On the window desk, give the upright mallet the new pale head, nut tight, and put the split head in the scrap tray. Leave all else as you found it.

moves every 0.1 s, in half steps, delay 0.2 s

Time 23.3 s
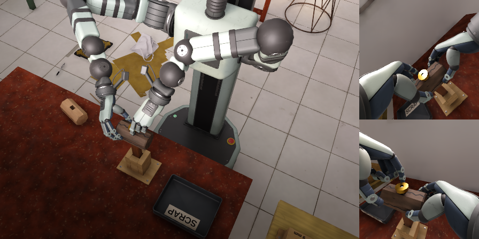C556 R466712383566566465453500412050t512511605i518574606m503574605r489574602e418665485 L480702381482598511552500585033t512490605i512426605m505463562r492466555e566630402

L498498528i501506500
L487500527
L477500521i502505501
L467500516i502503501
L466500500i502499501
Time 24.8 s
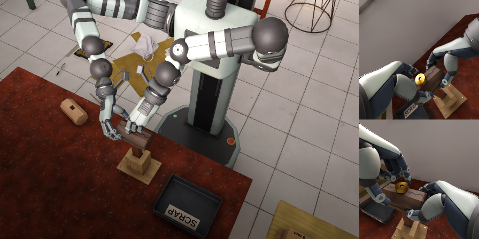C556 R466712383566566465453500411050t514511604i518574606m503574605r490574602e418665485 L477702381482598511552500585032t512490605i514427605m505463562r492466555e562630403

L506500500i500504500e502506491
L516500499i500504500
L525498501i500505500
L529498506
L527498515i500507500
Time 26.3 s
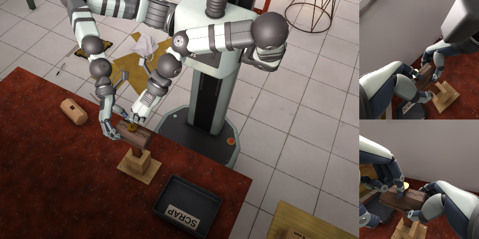C556 R466712383566566465453500412050t513511604i517574606m503574605r490574602e418665485 L477702389482598510552500585026t512490605i513440605m505463562r492466555e562629405

L509500468i499488501
L519498471i498490500
L528498481i498494500
L531498493i498498499
L529496508i499501500
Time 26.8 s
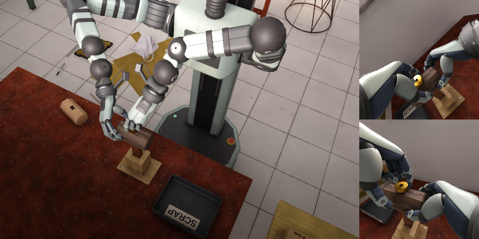C556 R467712383566566465454500411050t513511605i518573606m503573605r490573602e418665484 L476702382482598511553500585031t512490605i514428606m505463562r492466555e562630403

L525496515i499503500
L518498524i499504500
L509500529i500506500
L496500530i501507500
L485498527i502507501
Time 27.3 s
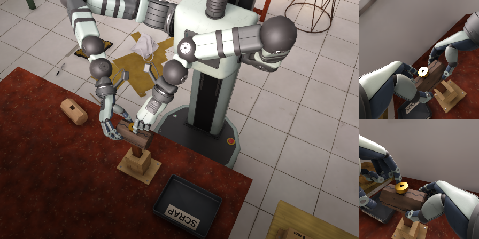C556 R466712383566566465453500411050t513511604i518573606m503574605r490573602e418665485 L482702383482598510552501585033t512490605i511425605m505463562r492466555e567629403

L474498524i503508501
L462498520
L457500509i503503500
L469502488i502497500
L486502473i501494500
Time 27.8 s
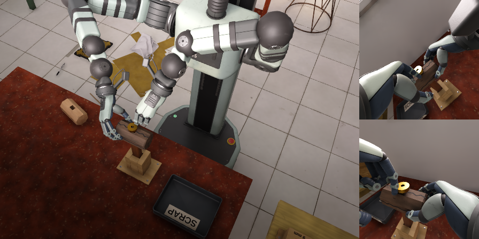C556 R466712383566567465453500412050t512511604i517574606m503574605r489574602e418666485 L480701388482598510551501586027t512490605i512438605m505463562r492466555e563628406

L497500470i500492501
L509500468i499490501
L519500471i499490500e513510481
L528500481i498493500e520506482
L531498493
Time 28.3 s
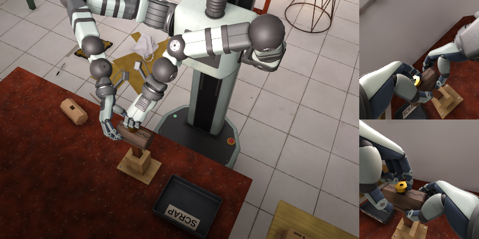C556 R466712383566566465453500411050t513511605i518573606m503574606r490573602e418665484 L475701384482598511553500585028t512490605i515434606m505463562r492466555e561630404

Rt500535489r501494499 L531498505i498501500
L527498515i498503500
L518498524i499505500
L509498529i500506500
L496500530i501508500
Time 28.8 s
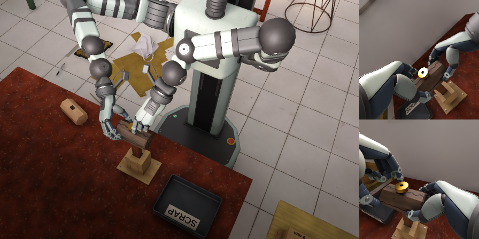C556 R466712383566566465454500411050t512511604i518573606m503574605r490574602e418665485 L482702382482598510552500585033t512490605i512425605m505463562r492466555e567629402

L485498527i502509500
L473498523502502499500i503508500
Rt504535490i500487500 L461500518i503507500
L463502503
L475502485i501496501
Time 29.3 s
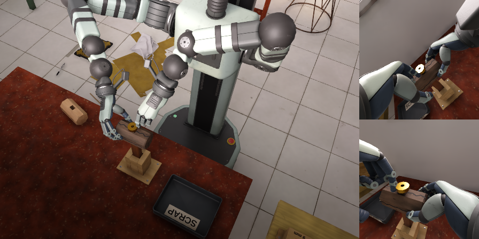C556 R466712383566567465453500412050t511511604i517573606m503574605r490574602e418665485 L482701387482598510551500586028t512490605i511435605m505463562r492466555e565628405

L488500474i500495501
L499500469i499494500
L510498472i499494500
L516498476
L513498488i499499500
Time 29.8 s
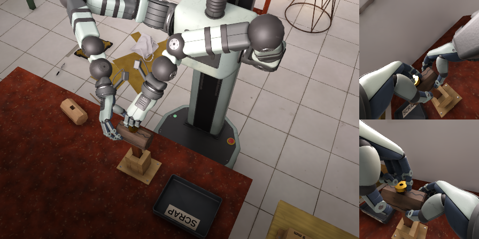C556 R466712383566566465453500411050t513511604i518574606m503574606r490574602e418665484 L475701385483598511552500585029t512490605i514434605m505463562r492466555e560630404

Li499501500
Li499502500
Li499503500
L506500500
L516500499498500501500i500504500
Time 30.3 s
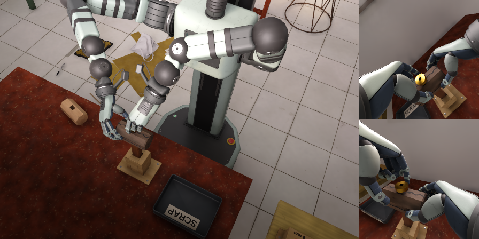C556 R466712383566566465453500412050t513511604i518574607m503574606r490574602e418665485 L477701381483598511552500585032t512490605i513428605m505463562r492466555e562630403

L525498501
L529498508i500505500
L527498515i501506500
L518498524
L507498529i502505500
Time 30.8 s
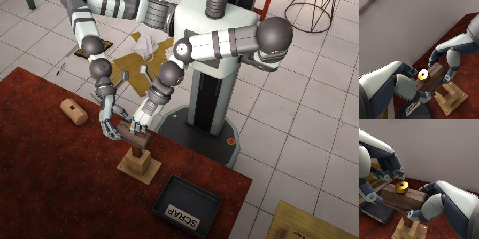C556 R466712383566566465453500411050t513511604i518574607m503574606r490574602e418665485 L480701381482598510552500585032t512490605i511429605m505463562r492466555e565629403

L496498530
L487498525i501500500
L480500516i501498500
Rt501535490i500485499r500493500 L475500507i500496500
L475500495i500495500
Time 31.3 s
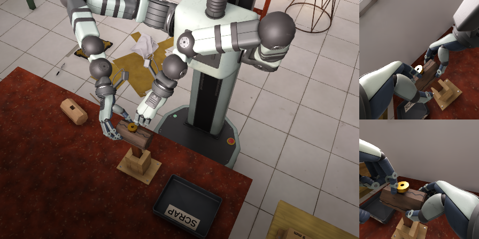C556 R466712383566566465453500412050t513511604i517574607m503574606r490574602e418665485 L481701388482598510552500585028t512490605i513437605m505463562r492466555e565628405

L478500483i499493500
L488500474i499493500
L498500471i499493500
L510498472
L518498476501500504500t500498500i499502500
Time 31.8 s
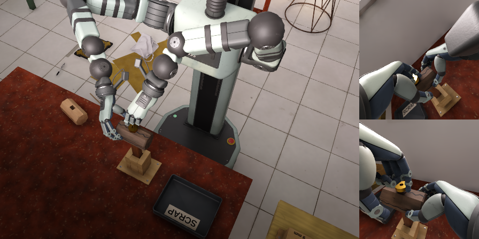C556 R466712383566566465453500412050t513511604i518574606m503574606r490574602e418665484 L475701386483598510552500585030t512490605i514432605m505463562r492466555e560629406

L514498483508504512500t500497499
L507500489515506521500t501490499i501511500m500500499r500500499
L503502491518506526500t501484498i502517499m500500497r500500497e548534444
L502500491518508526500t501482497i502519497
L502500493520508525500t499506501i499499500m500500502r500500501
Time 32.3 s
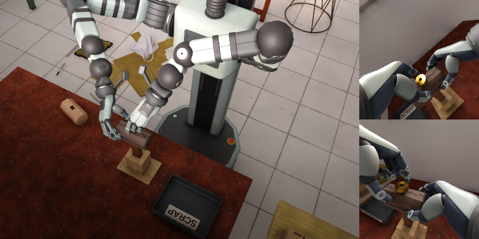C556 R466712383566566465453500412050t513511604i518573606m503574606r490574602e418665485 L476701381475596516554500584026t513486604i513431605m505463562r492466555e566632399

L502502493520508525500t499512501
L502502493518508526500t499513501i498494500
L502502491519508528500t500501500i500501500r500500501
L500502492519506528500t501494500i501505500m500500499
L500502494518506524500t501486498i501512498m500500498r500500498
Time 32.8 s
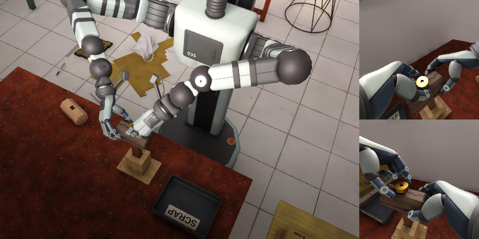C556 R466712383566566465453500412050t512511604i518573606m503573606r490573602e418665485 L475702379456583534560499580024t512486604i512435605m505463562r492466555e578642387

L501500498510504514500t500498500i500501500m500501500r500500501
Li500498500m500500501r500500501
Lt500503501i500496501m500500501r500500501
Li500501500
Li500504500
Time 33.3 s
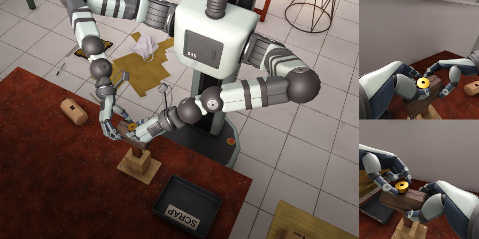C556 R466712383566566465453500412050t512511604i518573606m503573606r490573602e418665485 L475702378446571545564500577017t513482604i513439605m505464562r492466555e585650381

hold
Li500504500
Li500504500
Lt500495499i500501500
Lt501487497i501507498m500500498r500500498
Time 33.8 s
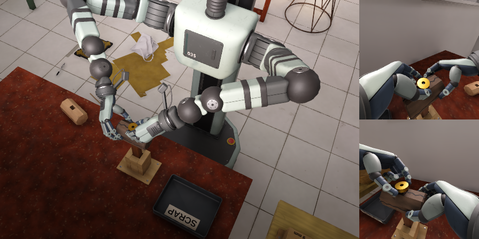C556 R466712383566566465453500412050t512511604i518573606m503573606r490573602e418665485 L475702377446571545563500577018t513484605i513442605m505463562r492466556e585650381

Lt500498500i499500500m499500500r500501500
Lt500493499i500508499m500500499r500500499
Lt501486497i502515496m500500498r500500498
Lt501480494i503519493
L502496501t502480494m500500497r500500498
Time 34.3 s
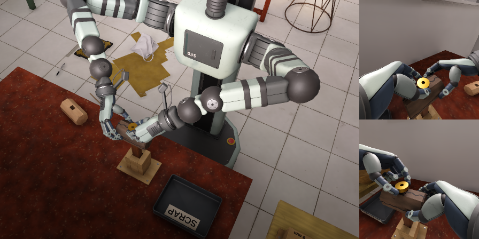C556 R466712383566566465453500412050t512511605i518573606m503573606r490573602e418665485 L475702378446571545563500577014t513481605i513445605m505463561r492466555e585650381

L502494501t502479494i503519493r500500498
L502492501m500500497r500500498
L502492501r500500498
hold
Lm500500498r500500498
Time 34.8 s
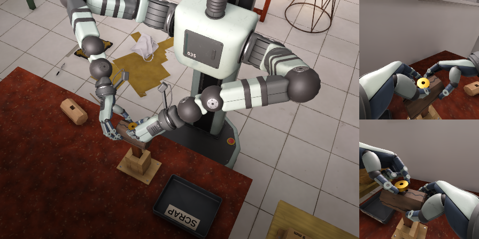C556 R466712383566566465453500412050t512511605i518573606m503573606r490573602e418665485 L475701378446571545563500577013t513480604i513446605m505463557r492466551e585650382

hold
hold
Rt501526495i500490500m501490499r500496500 L498472492501500502500m500499498r500499499
Rt500508499i500497500m500497500r500499500 L493444483
Rt500499500i500501500m500501500r500501500 L484422467501500502500
R502498501 L476414455501500502500r500499499
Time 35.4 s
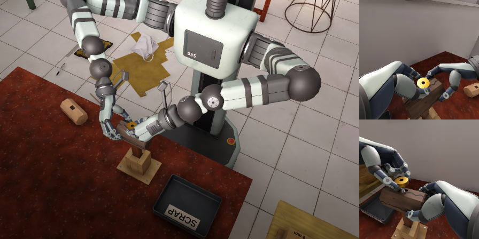C556 R466712383566566465453500412051t512510605i518573606m503574606r490574602e418665485 L474697376445570545563500577013t513480604i513446605m505463554r492466548e585649382

R512498497i500501500m500501500r500501500 L472408448503500503500
R522496491t500499500i500503500m500503500r500503500 L471408446503500503500
R531496486t500497500i500504501m500504500r500504500 L473410445501500504500
R533496486t501500500i500503499m500498500r500498500 L476412449501500504500
R522498491t501500500i500497499m500493500r500493500 L481426458
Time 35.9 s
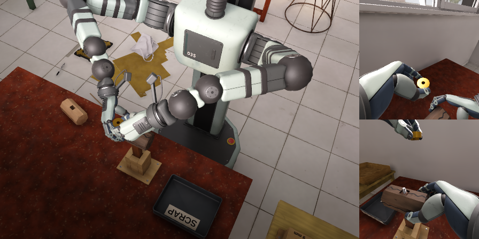C556 R469711381566566465453500412057t512507605i518577606m503577606r490576602e419664483 L467675364444568547564500577013t513480604i513446605m505462553r492465547e579643386

Rt501500500i500494499m500489500r500489500 L486446469
Ri500493499m500495499r500495500 L494470485501498502500
Ri500491499m500501499r500502500 L499488496
Rt500509500i499500500m500499499r500499500
R502496501t501523498i500495500m500494499r500497500
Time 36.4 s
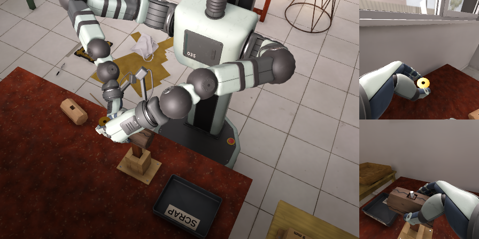C556 R472711380566566465453500412054t513504604i518571605m503570605r489570602e420663479 L463661355443567547563500577013t513480604i513446605m505462553r492465547e568641389

R502486501498500499500t502535493i500486499m500489498r500495500
R501472502497500497500t502535491i500482498m501487498r500494500e498502507
R501456502t502536490i500480497m501485497
R501446502499500498500
R502438501t501535490r501494499
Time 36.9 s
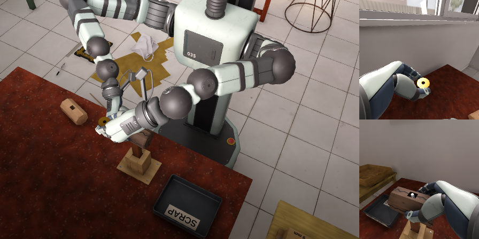C556 R472708380567565464453500412050t514509605i517572605m503571605r489571602e420663480 L463661355442567547563500578013t513480604i513446605m505462553r492465547e568642389

R504438501
R504444501
R502454501
R501472502
Rt500534492i500482498m500486498
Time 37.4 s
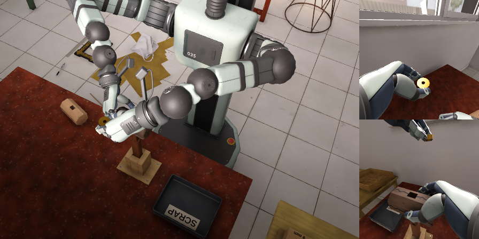C556 R472694380568565464453500412050t514508605i518571605m503571605r490571602e422657482 L463661355442567547563500578013t513480604i513446605m505462553r492465547e568642389

hold
hold
Rt500532492i500484498m501487497
Rt500531493i500485498
R505498503t500530494m501488498r500495500 L505498503
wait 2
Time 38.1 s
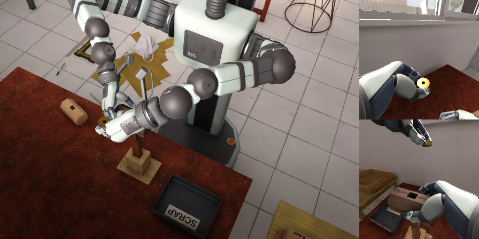C556 R472691380568565464453500412050t513508605i518571605m503570605r490571602e422655483 L463661355442567547563500578013t513480604i513446605m505462553r492465547e568642389

R502498501 L503498503
Rt501532493
R504496501t502537490i499483498m500486497
R519482488500504500500i499482498
R540468472501508502500r501494499
R560462455501512502500
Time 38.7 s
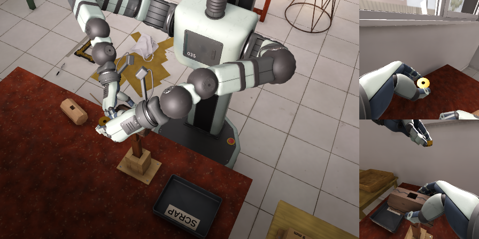C556 R473691380568565464453500412050t512508605i517570605m503570605r489571602e422655483 L463661355442567547563500578013t513480604i513446605m505462553r492465547e568641389

R573466443501516502500
R576496440501516502500e559468411
R571530445501514502500t502535491
R558564456500510500500
R547580463498506501500t502534492i500483498m501487498r500495500
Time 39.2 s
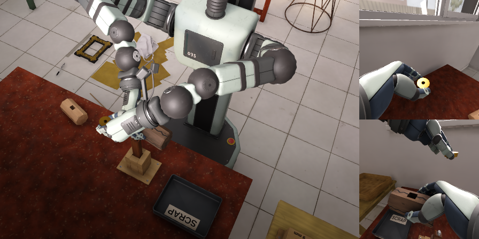C556 R489687366562566458443501418050t513508605i517570606m503570605r490570602e434645466 L464660355442567547563500578013t513480604i513446605m505462553r492465547e568641389

R543588468498506501500
R543588470
R543588470500504500500t501533492i500484498m501487497
R543588468500506500500
R542588467500506500500
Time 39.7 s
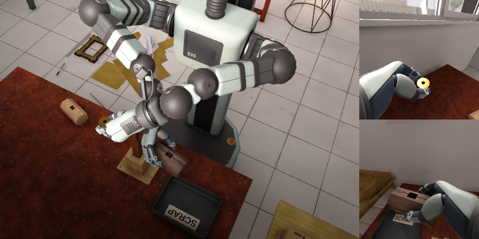C556 R501708356559566454439500421050t513508605i517570606m503570605r489571602e445650447 L463661355442567547563500578013t513480604i513446605m505462553r492465547e568641389

R543588468501506502500e545566441
R543586468
R541588471498504501500
R536586473498506501500
R531584478
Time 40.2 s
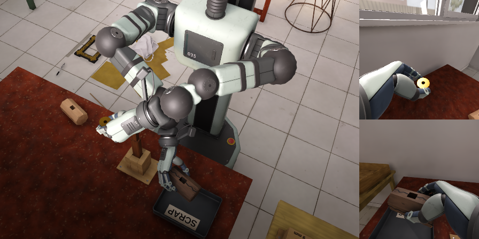C556 R512732346557567452435500424050t513508605i517570606m503570605r489571602e456665431 L464661355442567547563500578013t513480604i513446605m505462553r492465547e568641389

R519570488500502500500
R508554498
R501528502
hold
hold
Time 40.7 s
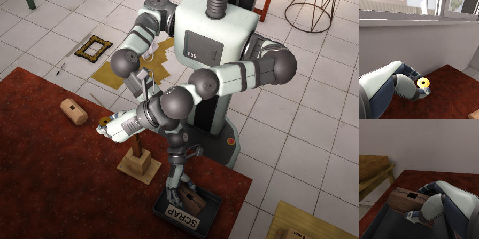C556 R518752342555567450433500426050t513508605i517570606m503570605r489571602e466680424 L464661355442567547563500578013t513480604i513446605m505462553r492465547e568641389

hold
hold
R499496502
R497496503
R497496503
R497496503
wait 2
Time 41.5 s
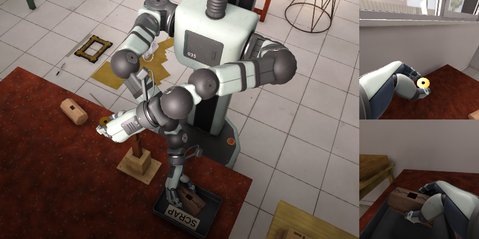C556 R517752342555567450433500426050t513508605i517570606m503570605r489571602e466681424 L464661355442567547563500578013t513480604i513446605m505462553r492465547e568641389

R502516501
R506536498
R506544500
R506538500
R502528501
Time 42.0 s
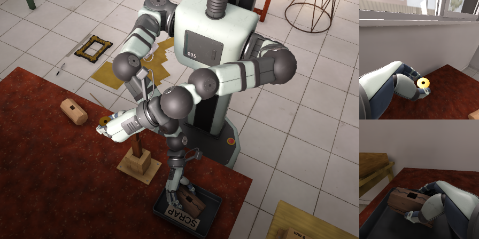C556 R518757341555567450433500426050t513508605i517570606m503570605r489571602e467683423 L464661355442567547563500578013t513480604i513446605m505462553r492465547e568641389

R501516502
R499508502499502498500
hold
hold
hold
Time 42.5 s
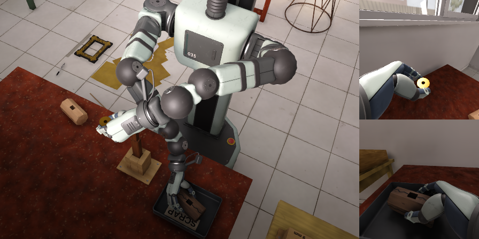C556 R519762341555566449433500426050t513508605i517570606m503570605r489571602e470688423 L464661355442567547563500578013t513480604i513446605m505462553r492465547e568641389

Rt501525496i500488499m500490498r500496500
Rt500509500i500496500m500497500r500499500
Rt499500500i500501500m500501500r500501500
Rt499500500
Ri500501500m500501500r500502500
Rt500501500i500501500m500501500
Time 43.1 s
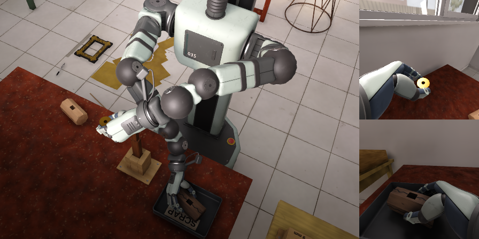C556 R518763341555566449432500426054t513505605i517571606m503571605r489571602e470688423 L464661355442567547563500578013t513480604i513446605m505462553r492465547e568641389

Rt500498500i500503500m500503500r500503500
Rt500494499i500506500m500506500r500506500
Rr500504500
Rt500499500m500502500
R501492504t500499501i500503500m500502500r500502500
R501466502t500496501i500506500m500505500r500506500
